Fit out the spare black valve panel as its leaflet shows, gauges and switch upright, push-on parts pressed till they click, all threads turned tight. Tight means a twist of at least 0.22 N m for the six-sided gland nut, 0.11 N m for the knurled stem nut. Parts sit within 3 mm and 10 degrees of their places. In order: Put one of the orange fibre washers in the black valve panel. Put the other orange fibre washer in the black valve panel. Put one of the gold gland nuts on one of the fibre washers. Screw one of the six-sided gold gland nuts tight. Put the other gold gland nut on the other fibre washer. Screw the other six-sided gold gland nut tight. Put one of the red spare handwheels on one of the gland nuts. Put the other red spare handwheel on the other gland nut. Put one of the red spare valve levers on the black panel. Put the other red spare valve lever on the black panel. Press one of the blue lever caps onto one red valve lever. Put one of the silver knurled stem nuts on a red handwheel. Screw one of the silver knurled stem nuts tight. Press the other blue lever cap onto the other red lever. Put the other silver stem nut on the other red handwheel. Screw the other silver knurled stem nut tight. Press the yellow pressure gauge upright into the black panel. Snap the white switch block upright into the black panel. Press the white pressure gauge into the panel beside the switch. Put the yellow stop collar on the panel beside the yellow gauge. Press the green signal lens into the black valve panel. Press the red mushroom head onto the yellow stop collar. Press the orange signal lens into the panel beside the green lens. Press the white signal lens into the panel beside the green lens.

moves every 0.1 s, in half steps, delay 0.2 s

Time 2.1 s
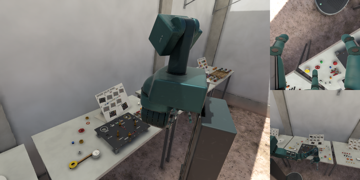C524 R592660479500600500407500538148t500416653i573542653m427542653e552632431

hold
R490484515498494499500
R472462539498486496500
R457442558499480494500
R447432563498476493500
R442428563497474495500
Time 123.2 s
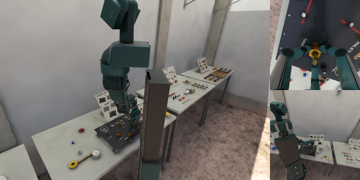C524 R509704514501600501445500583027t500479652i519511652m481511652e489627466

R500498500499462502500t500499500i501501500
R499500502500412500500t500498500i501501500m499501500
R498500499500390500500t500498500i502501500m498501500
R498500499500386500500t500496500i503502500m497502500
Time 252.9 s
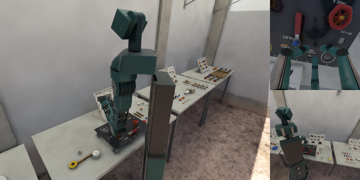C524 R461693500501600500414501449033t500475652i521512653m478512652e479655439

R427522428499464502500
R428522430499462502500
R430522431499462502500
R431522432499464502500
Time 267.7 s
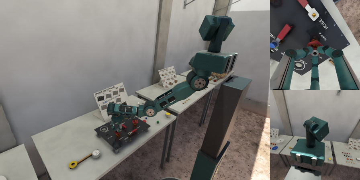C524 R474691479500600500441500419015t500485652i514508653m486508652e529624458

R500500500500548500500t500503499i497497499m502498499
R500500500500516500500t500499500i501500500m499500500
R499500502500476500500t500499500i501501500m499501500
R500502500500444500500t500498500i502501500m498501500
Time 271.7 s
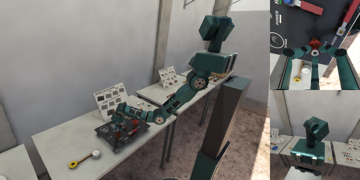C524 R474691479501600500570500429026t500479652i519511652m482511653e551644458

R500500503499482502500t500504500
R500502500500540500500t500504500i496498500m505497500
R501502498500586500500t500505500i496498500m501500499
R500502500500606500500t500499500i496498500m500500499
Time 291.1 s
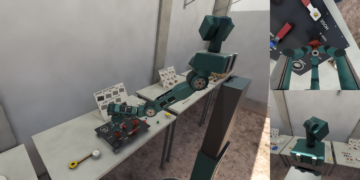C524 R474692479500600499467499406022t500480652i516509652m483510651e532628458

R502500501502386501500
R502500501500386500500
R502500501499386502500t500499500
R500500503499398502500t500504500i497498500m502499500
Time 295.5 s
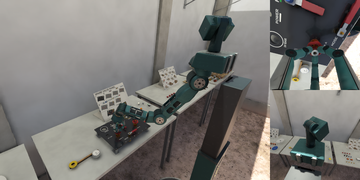C524 R474692479500600499540499408016t500484652i514508652m486508652e547641457

R500498500501604498500
R500498500500602500500
R500498500500600500500m513492493
R500498500500596500500t500510496i489494494m512493494
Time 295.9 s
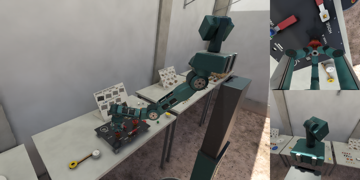C524 R474692479500600500474500404015t500484652i514508652m486508652e537633457

R500498500500570500500t500504498i495497497m505497497
R500498500500534500500t500499500i501500500m499500500
R500498500498482499500
R500498500498436499500t500498500i501500500m498501500
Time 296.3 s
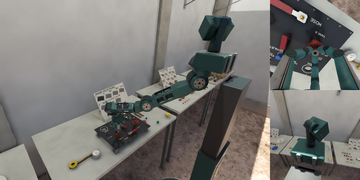C524 R474692479500600500425500434016t500484652i515509652m486508652e525619460

R501500498500408500500t500498500i501501500m498501500
R501500498502398501500t500497500i502501500m497502500
R503500500502392501500i502501499m498501500
R502502501500392500500i501500500
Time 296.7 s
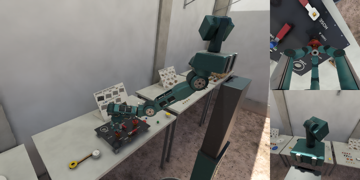C524 R474692479500600499463499407021t500481652i516509652m484509652e531627458

R502502501500392500500
R502500501500392500500i501500500m499501500
R502500501502394501500t500499500
R502500501500394503500
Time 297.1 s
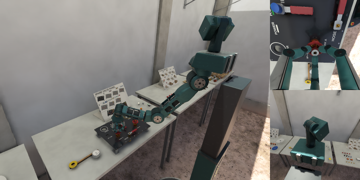C524 R474692479501600499550499413024t500479652i518510652m482510652e548642457

R502500501499418502500t500505500i497498500m504498500
Rt500505500
R500502500500494500500t500505500
Rt500505500i496498500m504498500
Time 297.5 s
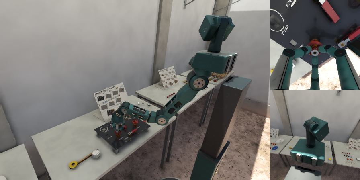C524 R474692479500600500588500452022t500481653i517510652m483510652e554645459

Rt500500499m500500499
Rt500504498i496497498m505497498
Rt500508496i491495495m510494495
R500500500500502500500t500513494i486492492m515491492
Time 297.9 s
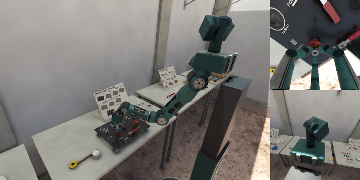C524 R474692479500600500588500452017t500483653i515508653m485509652e554645459

R500500500500504500500t500516491i482489488m519489488
R500500500500520500500t500516491m519489488
R500500500500544500500
R500498500500562500500
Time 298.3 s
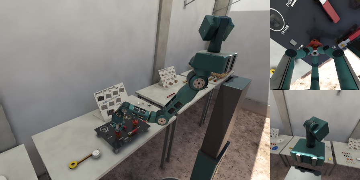C524 R474692479500600500585500447014t500485652i513508651m486508652e553645459

R500498500500570500500t500518490i480488487m521487486
R500498500500560500500t500521488i477487484m524486483
R502498501501542498500t500522487i475485481m526484481
R503498500501530498500i473484481m525485482
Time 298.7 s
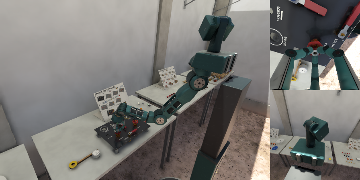C524 R474692479500600500557500418014t500485652i514508651m487508651e550643457

R503498500500498500500t500521488
Ri473484481
hold
hold
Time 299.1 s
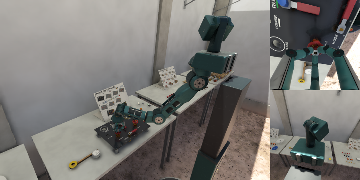C524 R474692479500600500548500412013t500486651i514508652m487507651e548642457

hold
Rt500518490i477486484m522487485
Rt500508497i490494495m510494495
Rt500499500i500500501m500500501
Ri501500500m499500500
Rt500499499i501501499m499501499
Rt500499499i501501499m499501499
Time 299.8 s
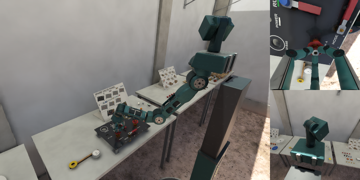C524 R474692479500600500548500412015t500485652i515509652m487508652e548642457

Rt500498499i502501499m498501499
Ri502501500
R500498500t500498500
R503478505t500496501i502501501m497501501
R511454515500502500500t500496501i502501501
R532456543500508500500m497501501
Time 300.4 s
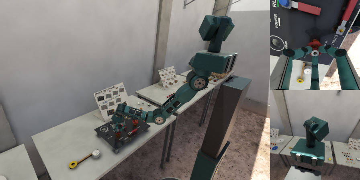C524 R474692479500600500548500412023t500481651i518510652m483510651e548642457

R556474570500516500500
R569492586500520500500
R572502592500520500500t500499500
R571506590500520500500
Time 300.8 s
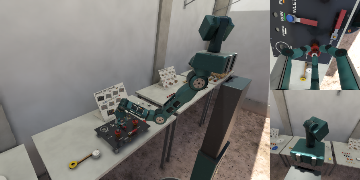C524 R483684489500600500541500409028t500478652i519511652m481511652e554645462

R569506589501522498500
R569508589501522498500
R571508590501522498500
R571508590500522500500
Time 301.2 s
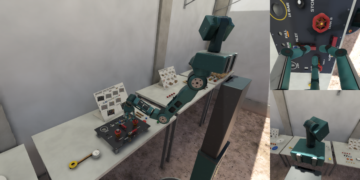C524 R498685509500600500526500404029t500477652i519511652m480511652e561648468

R571508590500524500500
R572508589501522498500
R570506587501522498500
R569508589501522498500
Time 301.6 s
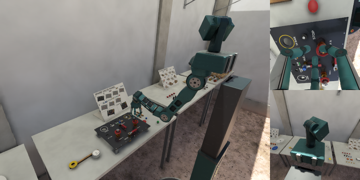C524 R511687526499600499512499401029t500477652i519511652m480511652e565648473

R569510589503522500500
R569520589503520500500
R566534584500518500500
R556556570500516500500
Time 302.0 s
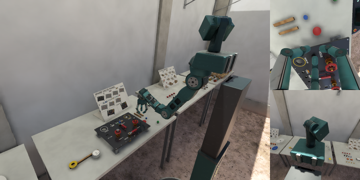C524 R526689545500600500496500400029t500477652i519511652m480511652e569647481

R543576554501512498500
R526580532503508500500
R510568513
R503544503
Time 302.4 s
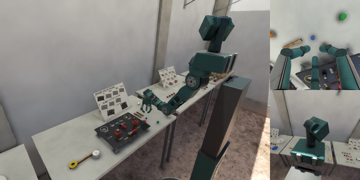C524 R539702561500600499484499401029t500477652i519511652m480511652e572645489

hold
hold
hold
R498512499
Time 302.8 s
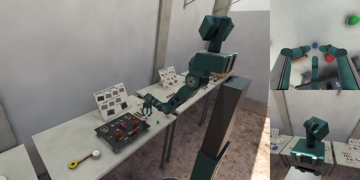C524 R539710562500600500483500402029t500477652i519511652m480511652e572644490

R497522500
R497528500
R497530500
R500528500
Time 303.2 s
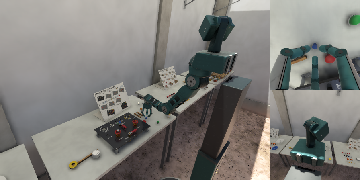C524 R539713562500600500483500402029t500477652i519511652m480511652e571644490

R501524498t500502500i498499500m502499500
R501516498t500504500i496498500m504498500
R500508500
R500504500t500504500i496498500m504498500
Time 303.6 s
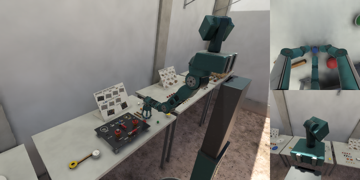C524 R539719562500600500483500402027t500478652i519511652m481511652e571643491

R500504500t500504500i496498500m504498500
Ri496498500m504498500
R500502500t500504501i496497500m504498500
Rt500503498i494497497m505497497
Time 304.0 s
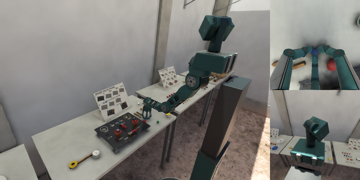C524 R539720562500600500483500402018t500482652i515508653m485509652e571643491

Rt500513493i482490489m517490489
Rt500521487i472484479m528484479
Rt500524485i470483475m530483476
R500496500i471483476
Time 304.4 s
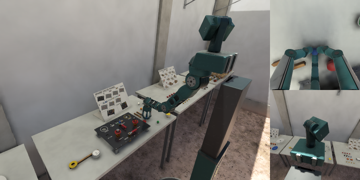C524 R539720562500600500483500402012t500485651i512507652m488507652e571643492

R500472500i471483477m529483477
R498442499t500523486
R495418491
R490406478498498499500
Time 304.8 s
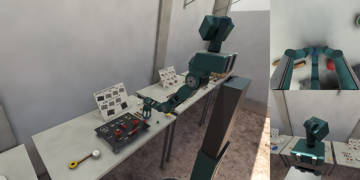C524 R539716562499600500483500402011t500485651i511507651m488507651e572644490

R481406461498496499500
R469418443498496499500
R461440425498494499500
R455460413498490499500
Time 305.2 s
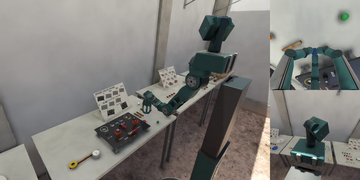C524 R537699558500600500484500401011t500485651i511507651m488507651e572646486

R453478406498488499500
R452488405500488500500
R450492404500488500500
R450492404497486500500
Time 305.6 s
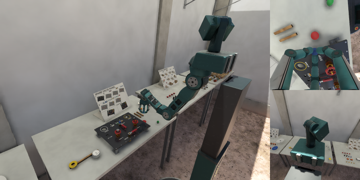C524 R527689538500600501491501400011t500485651i511507651m488507651e571650475

R450492404497484500500
R452492405497484500500
R452492405498484499500
R450492404498484499500
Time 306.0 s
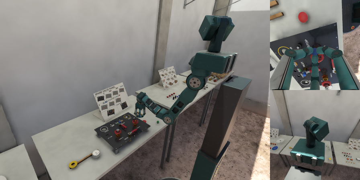C524 R518687519500600501501501400011t500485651i511507651m488507651e570651468

R450494404499484502500
R450498406499484502500
R454510409498482499500
R456524416498484499500
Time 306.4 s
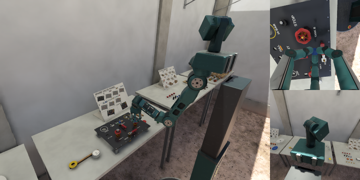C524 R506685496500600501514501401011t500485651i511507651m488507651e567652460

R468536439499490502500
R481542466499494502500
R495530488
hold
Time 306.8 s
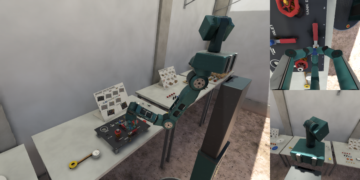C524 R498691481500600501523501403011t500485651i511507651m488507651e565651456

hold
hold
R500500500
R500504500
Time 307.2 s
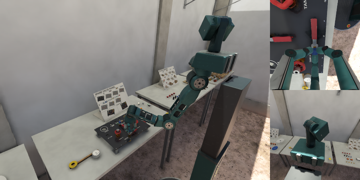C524 R498694480500600500524500403011t500485651i511507651m488507651e566651456

R502510501i472483478m529482477
R502512501m529482477
R502512501m529482477
R500512500m529482477
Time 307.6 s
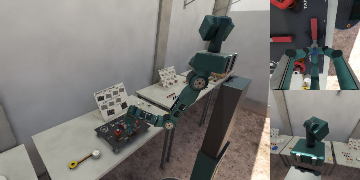C524 R498695480500600500524500403011t500485651i511507651m488507651e566651456

R500512500m529482477
R500514500m529482477
R500514500m529482477
R502512501m529482477
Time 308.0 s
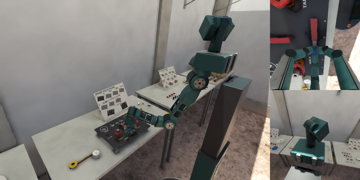C524 R498698480500600500524500403011t500485651i511507651m488507651e566652455

R502514501m528482477
R502518501m529482477
R502522501m528482477
R502526501m528482478
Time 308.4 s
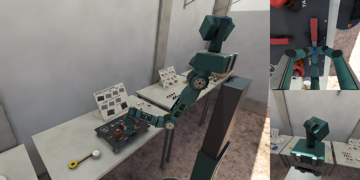C524 R498699480500600500524500403011t500485651i511507651m488507651e567652455

R496502502500500500500i471483477
R499502502498500499500
hold
hold
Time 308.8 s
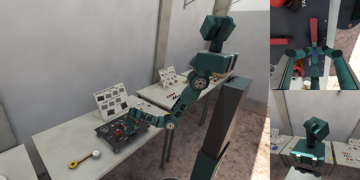C524 R498699480499600500524501403011t500485651i511507651m488507651e567652455

hold
hold
R499504502
R499498502
